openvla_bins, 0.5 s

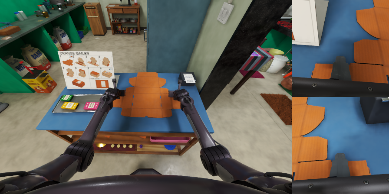R 223 -31 867, 2 -9 100, 100 2 -2, 0. L -206 -40 874, 2 -10 100, 100 2 -2, 0. Base. Head 0 50. Camera 1464, 0 -64 -77

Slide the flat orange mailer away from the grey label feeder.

126 188 77 111 127 127 0 126 189 77 112 127 126 1 128 128 128 128 128
